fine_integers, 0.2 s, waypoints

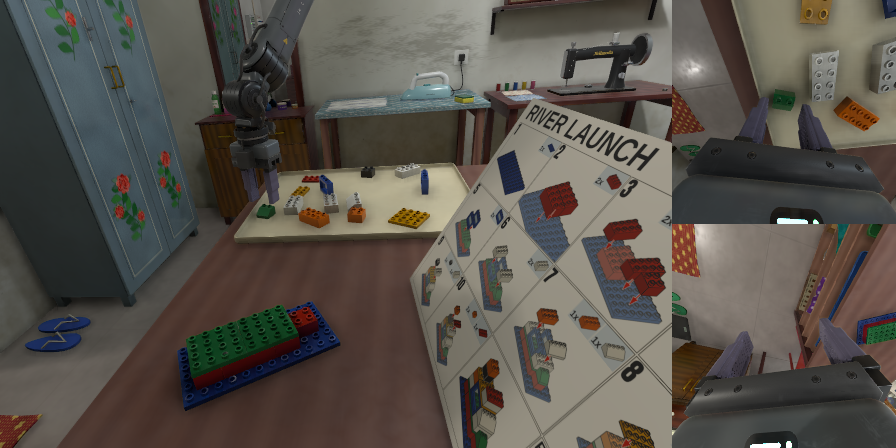R 280 -146 212, 0 0 -100, 0 100 0, 94. L 26 264 52, 0 0 -100, 71 70 0, 44. Base. Camera 809 172 351, -85 28 -45, 35 93 -9
28018,-14589,21153,-3,-31415,3,9400,2599,26397,5209,12081,28969,-10,4350,0,0,0

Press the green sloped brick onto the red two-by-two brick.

28045,-14581,21151,-3,-31420,4,9400,2595,26371,5032,12100,28971,-10,4350,10,0,-1
